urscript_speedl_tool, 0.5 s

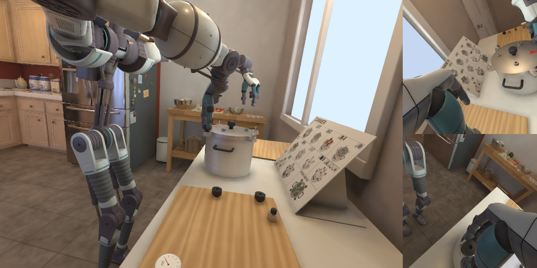R 38 144 756, 1 98 -18, -7 18 98, 35, tips 21 31 153, 34 86 155, 9 86 155. L 276 63 1115, -1 100 0, -45 0 89, 37, tips 21 -19 154, 21 -97 155, 9 -55 93. Base. Camera 1213, 2 24 97, 100 -8 0

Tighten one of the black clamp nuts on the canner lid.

speedl(in_tool([0.002, -0.001, -0.001, 0.00, -0.36, -2.01]), a=5) # right
rq_move(181) # right
set_thumb([0.000, 0.000, 0.000]) # right
set_index([0.000, 0.000, 0.000]) # right
set_middle([0.000, 0.000, 0.000]) # right
speedl(in_tool([0.000, 0.000, 0.000, 0.00, 0.00, 0.00]), a=5) # left
rq_move(177) # left
set_thumb([0.000, 0.000, 0.000]) # left
set_index([0.000, 0.000, 0.000]) # left
set_middle([0.000, 0.000, 0.000]) # left
set_base([0.000, 0.000, 0.000])
